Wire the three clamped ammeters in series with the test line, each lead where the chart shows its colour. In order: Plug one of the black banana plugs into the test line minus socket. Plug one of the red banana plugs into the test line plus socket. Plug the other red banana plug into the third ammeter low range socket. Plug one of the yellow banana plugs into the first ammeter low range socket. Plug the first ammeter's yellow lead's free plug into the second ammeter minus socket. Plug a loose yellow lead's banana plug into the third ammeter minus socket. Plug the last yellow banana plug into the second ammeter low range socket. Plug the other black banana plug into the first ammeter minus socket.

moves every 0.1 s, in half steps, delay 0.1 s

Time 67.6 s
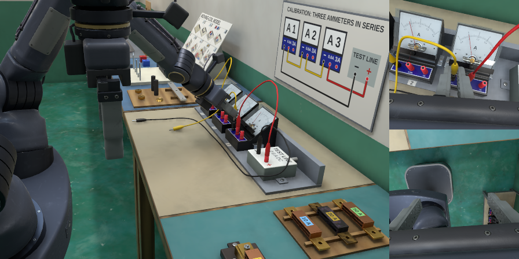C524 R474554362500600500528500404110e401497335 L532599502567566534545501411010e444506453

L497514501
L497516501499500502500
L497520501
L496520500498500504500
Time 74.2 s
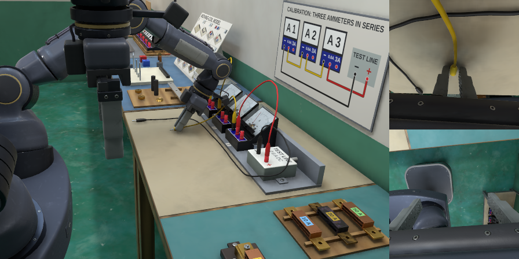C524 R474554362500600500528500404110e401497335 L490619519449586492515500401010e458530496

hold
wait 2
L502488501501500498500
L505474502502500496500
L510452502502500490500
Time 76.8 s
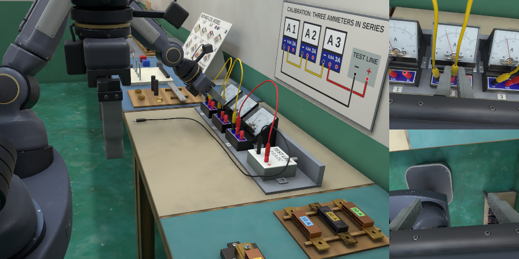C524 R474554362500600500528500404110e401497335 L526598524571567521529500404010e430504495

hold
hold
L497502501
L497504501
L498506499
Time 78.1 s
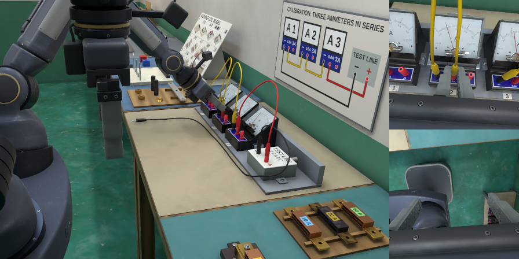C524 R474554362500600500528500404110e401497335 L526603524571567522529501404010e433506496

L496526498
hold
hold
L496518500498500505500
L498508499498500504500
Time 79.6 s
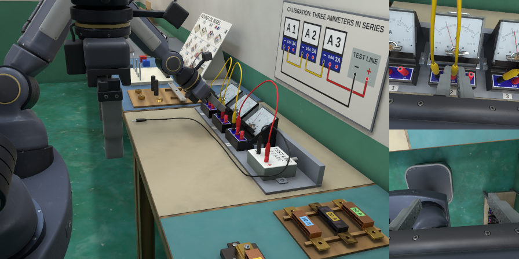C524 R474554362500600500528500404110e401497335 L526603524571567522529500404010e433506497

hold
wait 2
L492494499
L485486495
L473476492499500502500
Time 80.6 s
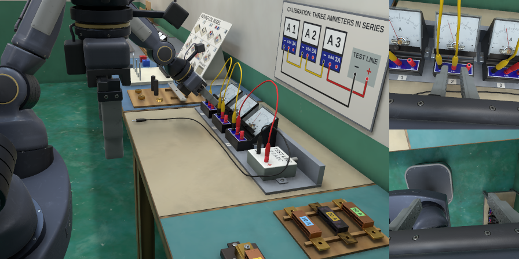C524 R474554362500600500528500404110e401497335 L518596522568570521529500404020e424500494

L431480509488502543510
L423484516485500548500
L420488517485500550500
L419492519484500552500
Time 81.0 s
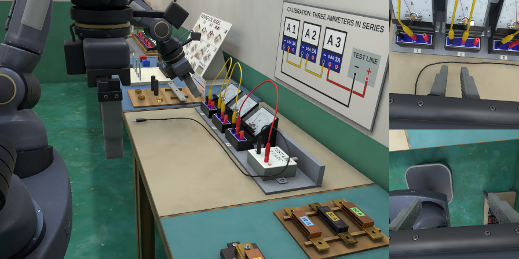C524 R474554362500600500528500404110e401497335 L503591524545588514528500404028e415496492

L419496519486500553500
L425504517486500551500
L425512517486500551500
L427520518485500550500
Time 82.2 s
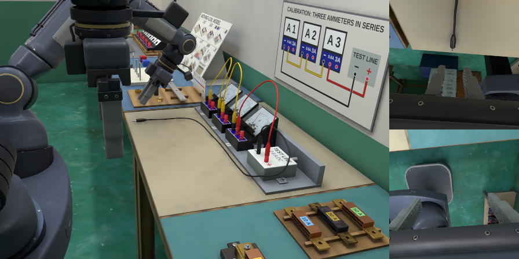C524 R474554362500600500528500404110e401497335 L459604535442580483528500404030e442516502

L496520500499500506500
L498510499
hold
hold
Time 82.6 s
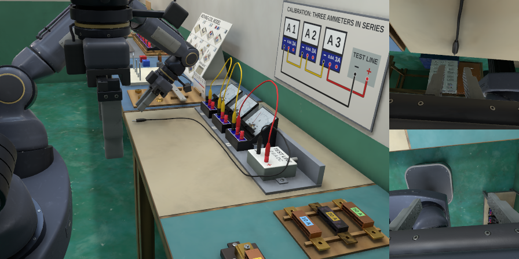C524 R474554362500600500528500404110e401497335 L458609535436574481528500404030e446521504

hold
L501508498500500500491e509506495
L501518498
L501526498
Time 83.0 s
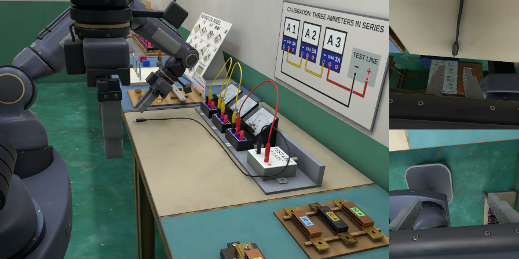C524 R474554362500600500528500404110e401497335 L458611535436574481528500404030e447522503

L498530499
L498528499
L498526499
L498518499
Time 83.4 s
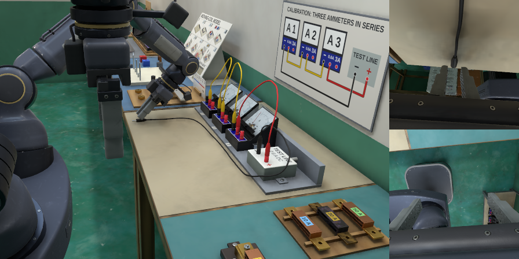C524 R474554362500600500528500404110e401497335 L458617535436574481528500404021e449525504

L500510500
L500504500
hold
L498498499500500500479
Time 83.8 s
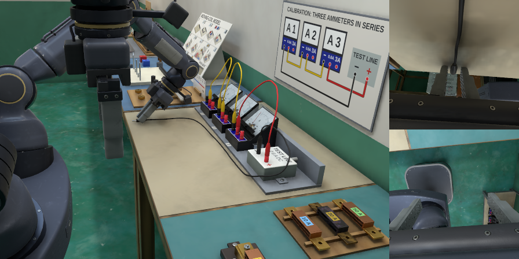C524 R474554362500600500528500404110e401497335 L458619535436574481528500404021e450527505

hold
hold
hold
hold
hold
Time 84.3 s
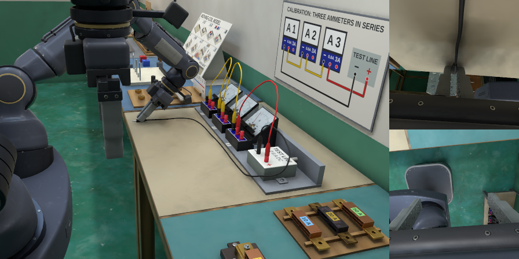C524 R474554362500600500528500404110e401497335 L458619535436574481528500404010e450527505

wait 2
L502490501
L507476503502500496500
L515456506502500490500
L519438511506500481500
L529426515509500469500
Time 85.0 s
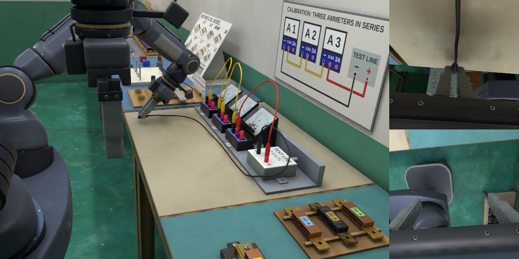C524 R474554362500600500528500404110e401497335 L460614536438576482528500404010e448524504

L538422519511500459500
L547436523514500454500
L556450527514500447500
L563470530514500447500
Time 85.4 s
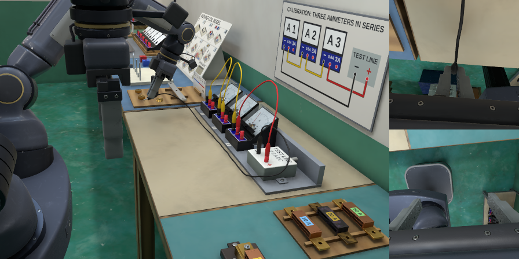C524 R474554362500600500528500404110e401497335 L469599540463592489528500404010e436511501

L570478535514500447500
L572482536516500448500
L572484536517500446500
L570488535515500446500
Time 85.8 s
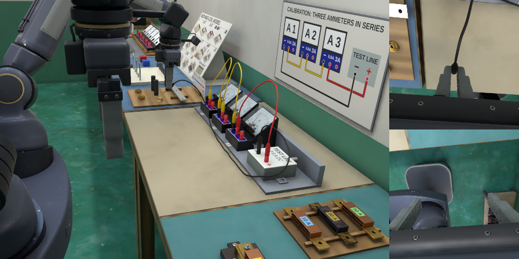C524 R475554362500600500528500404110e401497335 L483594547500600500528500404010e427505502

L568492534514498447500
L566496533514498447500
L567500532515500446500
L559508526516500448500
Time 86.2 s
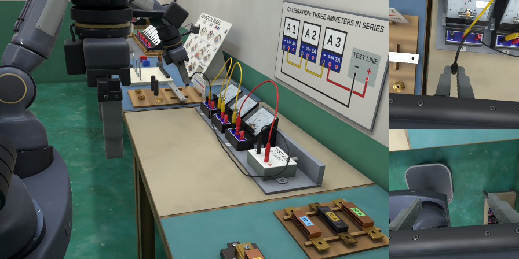C524 R474554362500600500528500404110e401497335 L499592555539591511528500404010e421504505

L550516520514500454500
L541522516512500464500
L532524512507500475500
L522518505504500486500
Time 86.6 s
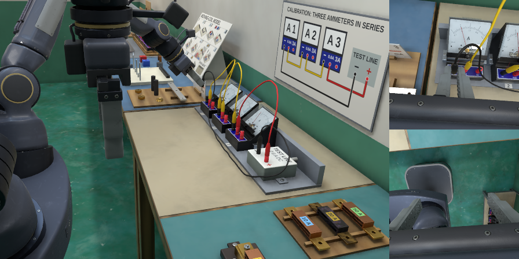C524 R474554362500600500528500404110e401497335 L511595560567572520528500404010e416509514

L514510504
L506502501
hold
hold
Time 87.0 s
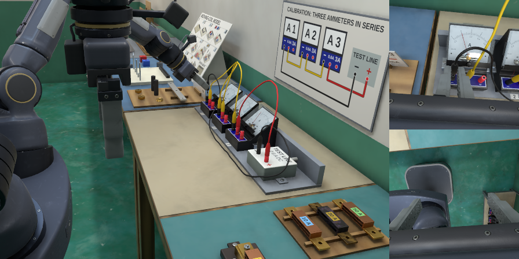C524 R474554362500600500528500404110e401497335 L515598561571567521528500404010e416513519

hold
hold
L498500499501500498500
L498502499502500496500
L498504499
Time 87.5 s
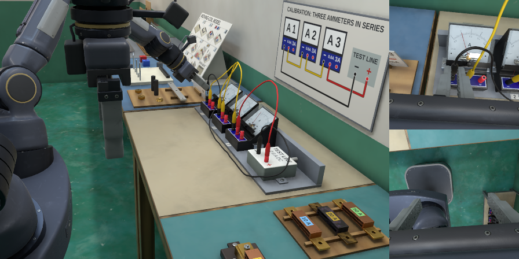C524 R474554362500600500528500404110e401497335 L514598561571567521528500404010e416513519

L498506499
L498510499
L498514499
L498516499
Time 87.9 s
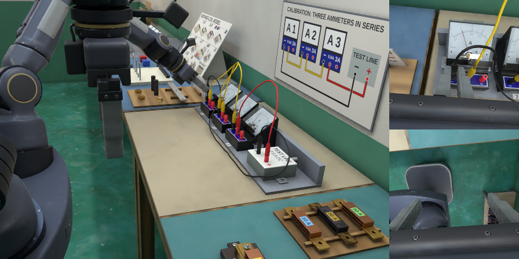C524 R474554362500600500528500404110e401497335 L514600561572566522528500404010e415515521

L499518497499500502500
L499524497498500504500
L496526498499500506500
L496530498497500507500
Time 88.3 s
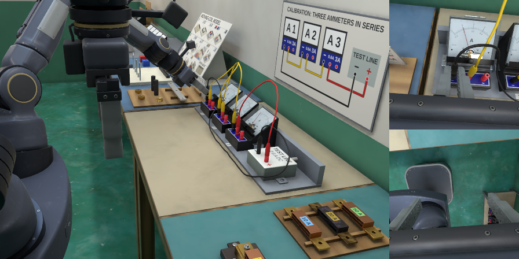C524 R474554362500600500528500404110e401497335 L514602561572566522529501404010e416516522

L496532498496500509500
L496526498
hold
hold
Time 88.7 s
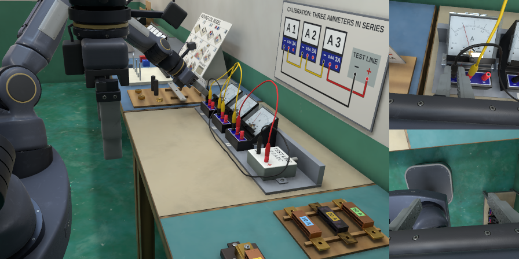C524 R474554362500600500528500404110e401497335 L514603561571567522529501404010e417516522

L496516498497500503500
L496508498497500501500
L498502499500500500500
L499496497500500500500
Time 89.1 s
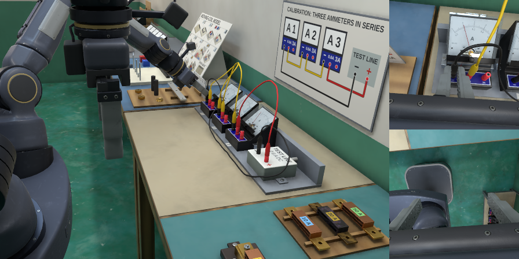C524 R474554362500600500528500404110e401497335 L514603561571566522529500404010e416517522

hold
hold
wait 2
L498496499501500498510
hold
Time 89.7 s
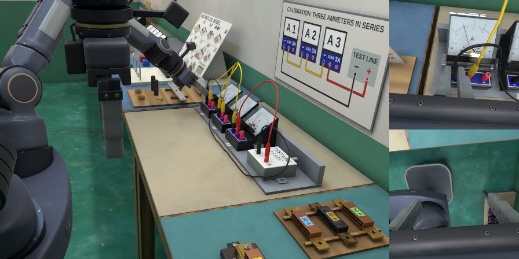C524 R474554362500600500528500404110e401497335 L514603561571567522529501404010e416516522

hold
hold
hold
hold
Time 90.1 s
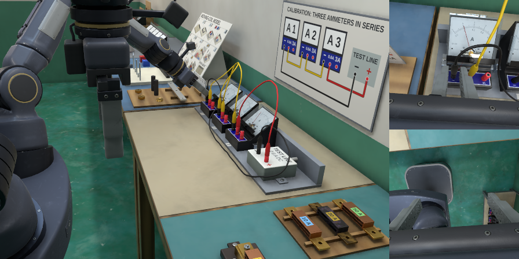C524 R474554362500600500528500404110e401497335 L514603562572566522529501404020e416516522

L495496498
L491492496
L484484493
L474474491
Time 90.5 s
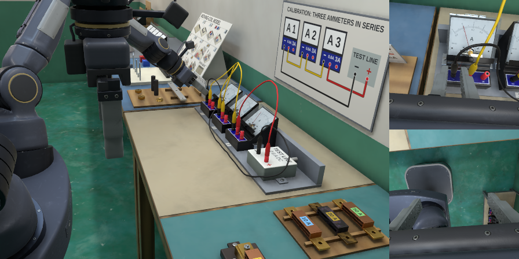C524 R474554362500600500528500404110e401497335 L513602561572566522529501404020e415516522

L462460488
L454448486
L446434483500502500540
L443422481500502500540
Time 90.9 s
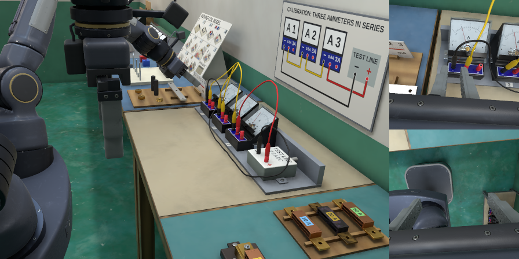C524 R474554362500600500528500404110e401497335 L505592559572566522529501404020e407509518

L441416481500500500540
L438412482499500502540
L438410482499500502538
L440410482
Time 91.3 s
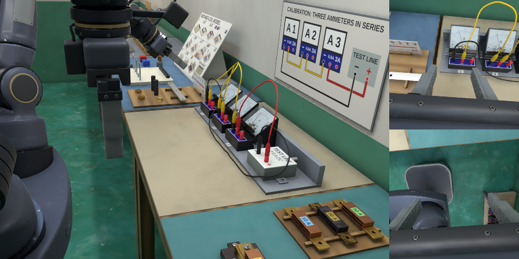C524 R474554362500600500528500404110e401497335 L492574555572566522529501404064e395499504

L444418484
L450424485
L462442488
L475462493
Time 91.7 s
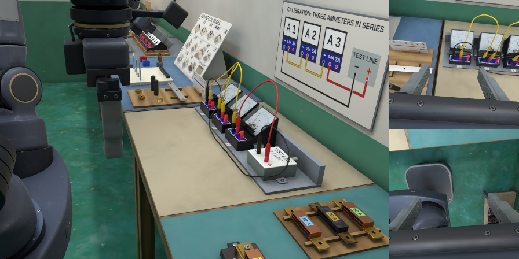C524 R474554362500600500528500404110e401497335 L480557551572566522529501404080e383493490

L486478498
L494492499
L498498499
hold
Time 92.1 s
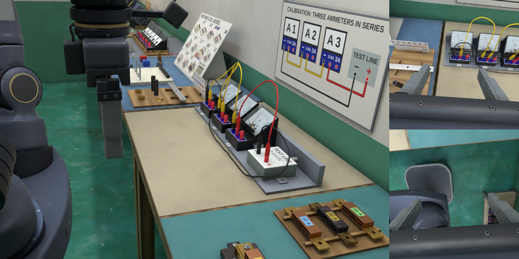C524 R474554362500600500528500404110e401497335 L477553551571566522529501404080e381492486

hold
hold
hold
hold
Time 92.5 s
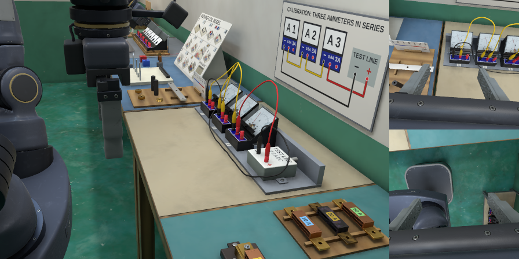C524 R474554362500600500528500404110e401497335 L477553550571566522529501404080e381492486

hold
hold
